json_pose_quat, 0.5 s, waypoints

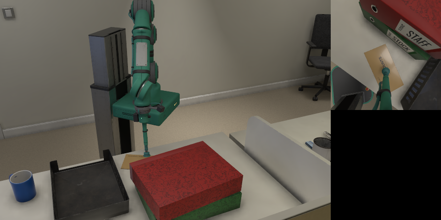R 252 -398 42, 11 -13 -98, 5 -99 14, 40. Camera 770 -1371 824, -36 82 -45, 92 40 -1
{"arm": {"position": [0.252, -0.398, 0.042], "rotation": [0.069, 0.996, 0.029, 0.055], "gripper": 0.040}}

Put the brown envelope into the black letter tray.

{"arm": {"position": [0.250, -0.401, 0.035], "rotation": [0.072, 0.995, 0.035, 0.052]}}
